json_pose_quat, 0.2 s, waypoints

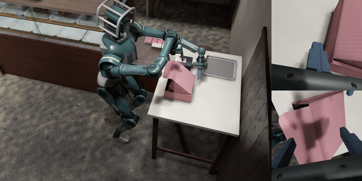R 446 57 1077, 21 0 -98, 98 -1 21, 90. L 640 107 883, 10 -77 -64, -99 -12 0, 0. Base. Camera 590 -1287 2300, -21 61 -76, 96 29 -4
{"right": {"position": [0.446, 0.057, 1.077], "rotation": [0.077, 0.705, 0.701, 0.076], "gripper": 0.090}, "left": {"position": [0.640, 0.107, 0.883], "rotation": [0.281, 0.678, -0.599, 0.321], "gripper": 0.000}, "base": [0.000, 0.000, 0.000]}

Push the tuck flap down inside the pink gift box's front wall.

{"left": {"position": [0.641, 0.100, 0.872], "rotation": [0.276, 0.681, -0.598, 0.322]}}
